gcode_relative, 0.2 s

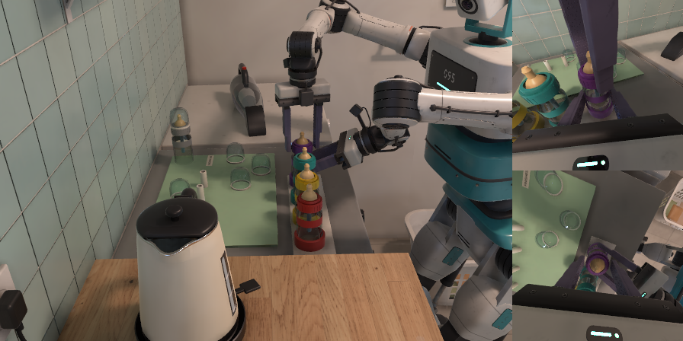R 457 -128 120, 0 -1 -100, -100 -3 0, 64. L 461 -129 55, 82 -34 -45, -37 -93 1, 54. Base. Camera 738 1025 679, -12 -87 -47, -99 16 -4

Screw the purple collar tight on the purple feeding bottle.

T1 G91 G1 X0.0 Y0.0 Z0.0 A0.0 B0.0 C7.4 S63.8
T2 G91 G1 X0.0 Y0.0 Z0.0 A0.0 B0.0 C0.0 S45.6
